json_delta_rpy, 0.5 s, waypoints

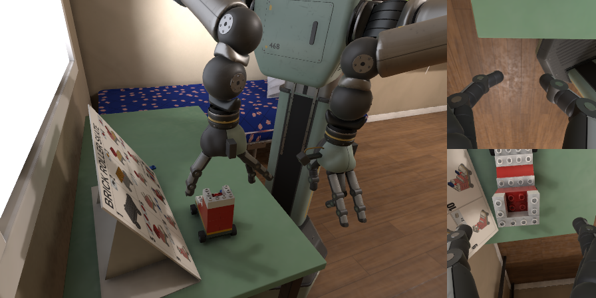R 552 80 171, -3 1 -100, -83 55 3, 126, tips 0 -73 146, 23 100 132, 0 71 147, -23 103 129. L 380 252 130, -1 0 -100, -56 -83 0, 44, tips 0 32 145, 23 -103 129, 0 -30 147, -23 -103 129. Base. Camera 927 355 530, -70 -51 -50, -62 79 5

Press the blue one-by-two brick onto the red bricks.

{"right": {"position": {"x": -85.8, "y": -55.6, "z": 11.4}, "rotation": {"roll": 0.0, "pitch": -0.4, "yaw": 5.7}, "grip": 0.73, "thumb": {"thumb_x": 0.0, "thumb_y": 15.1, "thumb_z": -1.0}, "index": {"index_x": 0.0, "index_y": 2.6, "index_z": -2.5}, "middle": {"middle_x": 0.0, "middle_y": -19.8, "middle_z": 0.0}, "ring": {"ring_x": 0.0, "ring_y": 0.1, "ring_z": -0.1}}, "left": {"position": {"x": -0.3, "y": -0.7, "z": 0.4}, "rotation": {"roll": 0.1, "pitch": 0.0, "yaw": 0.0}, "thumb": {"thumb_x": 0.0, "thumb_y": 0.2, "thumb_z": 0.3}, "index": {"index_x": 0.0, "index_y": -0.1, "index_z": -0.1}, "middle": {"middle_x": 0.0, "middle_y": -0.7, "middle_z": -0.6}, "ring": {"ring_x": 0.0, "ring_y": 0.6, "ring_z": 0.6}}}
